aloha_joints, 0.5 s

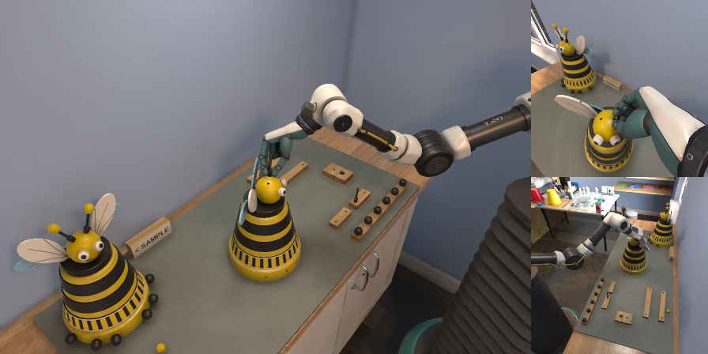R joints 58 13 66 6 -79 48, 709 -343 305, 34 39 -86, 72 -70 -4, 0, tips 15 40 124, 24 61 125, 6 50 124, -10 43 56, -22 42 51. Torso joints 443. Base. Camera 975 398 928, -25 -73 -63, -95 32 -1
[1.021, 0.227, 1.145, 0.113, -1.382, 0.844, 0.00, 0.015, 0.040, 0.124, 0.024, 0.061, 0.125, 0.006, 0.050, 0.124, -0.010, 0.043, 0.056, -0.022, 0.042, 0.051, 0.443, 0.000, 0.000, 0.000]

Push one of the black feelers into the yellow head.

[1.019, 0.227, 1.145, 0.113, -1.381, 0.844, 0.29, 0.015, 0.027, 0.124, 0.024, 0.071, 0.126, 0.006, 0.069, 0.125, -0.010, 0.042, 0.059, -0.022, 0.041, 0.055, 0.443, 0.000, 0.000, 0.000]
